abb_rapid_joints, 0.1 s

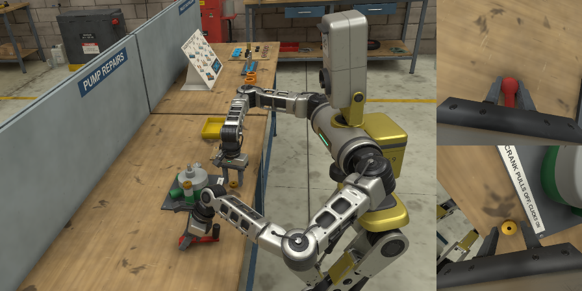R joints 91 40 -93 112 -91 88 12, 400 -133 877, 0 0 -100, 86 -51 0, 47. L joints 70 31 -70 88 -131 76 44, 598 135 866, 52 -5 -85, -15 -99 -3, 31. Torso joints 343. Base. Camera 517 1006 1725, -5 -86 -51, -99 11 -8
T_ROB_R: MoveAbsJ [90.6,40.2,-92.9,111.8,-90.5,87.7,12.4], vmax, fine, tool0;
T_ROB_R: g_MoveTo 46.7;
T_ROB_L: MoveAbsJ [69.6,31.4,-70.1,88.0,-130.9,76.0,44.2], vmax, fine, tool0;
T_ROB_L: g_MoveTo 30.8;
Set_torso [342.5];
Set_base [0.0,0.0,0.0];

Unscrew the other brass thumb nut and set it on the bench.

T_ROB_R: MoveAbsJ [92.7,40.2,-91.2,111.6,-87.9,89.9,16.4], vmax, fine, tool0;
T_ROB_L: MoveAbsJ [69.6,31.4,-70.1,88.0,-130.8,76.0,44.2], vmax, fine, tool0;
T_ROB_L: g_MoveTo 20.8;
Set_base [0.1,0.0,0.0];
